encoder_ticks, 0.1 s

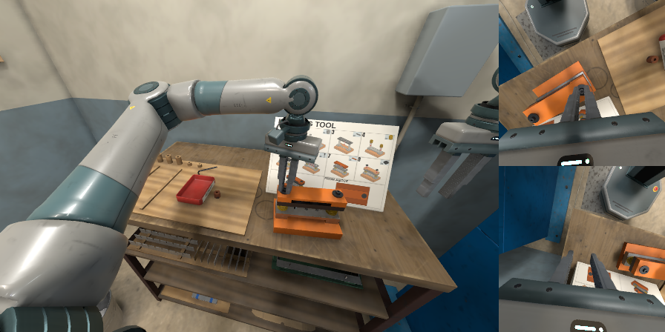R joints 111 46 -88 97 -73 105 -143, 588 -281 186, 0 0 -100, -29 96 0, 42. L joints 108 26 -88 108 -72 95 -106, 524 73 137, 1 0 -100, 15 99 0, 12. Torso joints 578. Base. Head 22 33. Camera 134 34 464, 78 31 -55, 37 -93 0
3310,2568,1046,3152,1216,3240,422,42,3276,2349,1052,3279,1228,3124,847,12,578,0,0,2048,2293,2428

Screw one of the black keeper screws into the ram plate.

3310,2564,1045,3144,1216,3242,418,42,3245,2349,1056,3286,1206,3124,713,0,576,0,0,2048,2291,2429
